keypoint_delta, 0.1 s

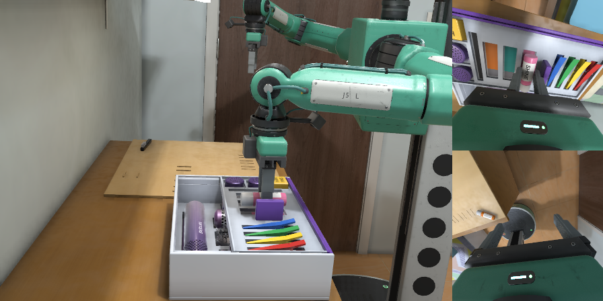R 101 206 1761, 0 100 0, 12 0 99, 110. L 88 339 878, 0 100 -1, 8 -1 -100, 25. Base. Camera 448, 1 28 96, 100 -5 0

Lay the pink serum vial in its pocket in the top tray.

R500500500500500500500500500 L499499502500501504500501495 B500500500
